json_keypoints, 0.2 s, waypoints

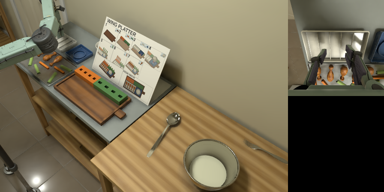R 740 89 71, 0 0 -100, 0 -100 0, 56. Base. Camera 28 -1244 1035, 51 45 -74, 66 -75 0
{"arm": {"points": [740.8, 89.1, 191.2, 740.4, 127.0, 71.2, 740.5, 51.2, 71.2]}, "base": [0.0, 0.0, 0.000]}

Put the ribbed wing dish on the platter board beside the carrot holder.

{"arm": {"points": [739.4, 90.6, 182.2, 739.1, 128.5, 62.2, 739.1, 52.7, 62.1]}, "base": [0.0, -0.1, 0.000]}
